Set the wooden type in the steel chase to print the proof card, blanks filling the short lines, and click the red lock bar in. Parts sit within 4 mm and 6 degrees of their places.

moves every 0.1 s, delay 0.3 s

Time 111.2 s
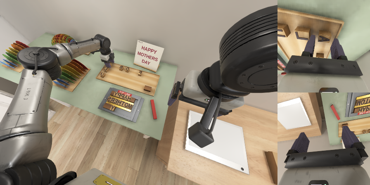C562 R535567274500600500407500536094e608530240 L443638386500600500535500594045e405569317

hold
hold
hold
L500500500500500500493
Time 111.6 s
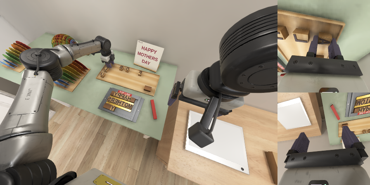C562 R535567274500600500407500536094e608530239 L443639386500600500535500594031e405569317

L500500500500500500504
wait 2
L500491500
L500481498
L502473489e487481495
L506473477e481476492
L510481464
L513491454
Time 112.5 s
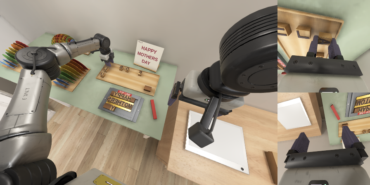C562 R535567274500600500407500536094e608530239 L443632384500600501535499594031e402565316

L514498449
L514500447
L514500448
L514500448e486493491
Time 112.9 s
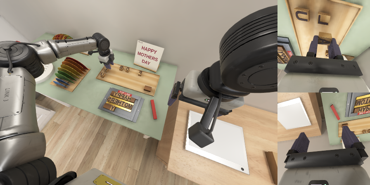C562 R535567274500600500407500536094e608530239 L448627367500600501535499594031e391559311

L514501448
L514501448
L514500449
L515500448
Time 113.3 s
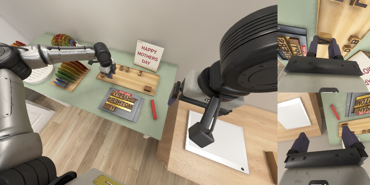C562 R535566274500600500407500536094e608530239 L454626345500600501535499594031e385557308

L514501448e501497500
L514501448e504496502
L514500449e507497504
L515500449e512498507
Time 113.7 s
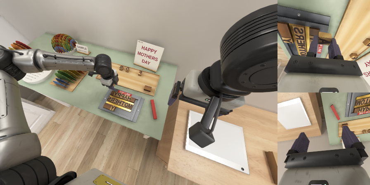C562 R535566274500600500407500536094e608530239 L459627324500600501535499594031e383556306

L514503451e516499509
L512506456
L509511468499501500500
L505512481
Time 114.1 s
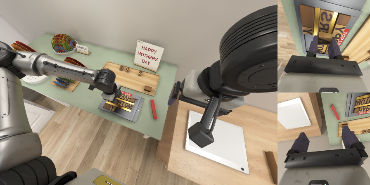C562 R535567274500600500407500536094e608530240 L465627303500600501534499594031e388555309

L502509492
hold
L500500500
hold
